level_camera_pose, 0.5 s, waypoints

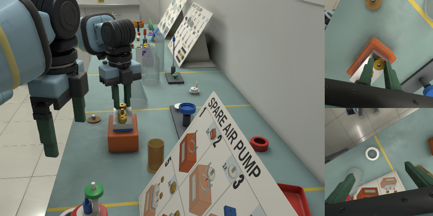R -171 287 469, 0 100 0, 15 0 99, 110. L -114 388 794, 0 100 -1, 84 0 55, 23. Base. Camera 494, 1 45 89, 100 -2 0
R457572367500600500515500599110 L472597449500600499584500555023 B500500500

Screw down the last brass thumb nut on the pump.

L472597449501600499588499452000
